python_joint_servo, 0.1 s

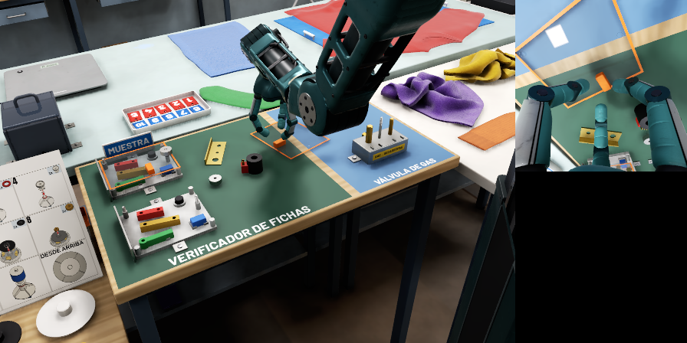R joints 49 23 76 -29 -73 -131, 353 -398 928, 0 0 -100, 11 99 0, 37, tips 0 -27 152, 23 13 153, -23 13 153. Torso joints 813. Base. Camera 105 513 1479, 26 -77 -58, -96 -27 -6
arm.servo_j([0.863, 0.408, 1.335, -0.514, -1.266, -2.289])
arm.gripper.move(0.037)
arm.move_thumb(0.000, -0.027, 0.152)
arm.move_index(0.023, 0.013, 0.153)
arm.move_middle(-0.023, 0.013, 0.153)
torso.move(0.813)
base.move(0.000, 0.000, 0.000)

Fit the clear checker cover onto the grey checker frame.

arm.servo_j([0.862, 0.408, 1.279, -0.525, -1.218, -2.259])
arm.move_thumb(0.000, -0.028, 0.153)
arm.move_middle(-0.023, 0.014, 0.153)
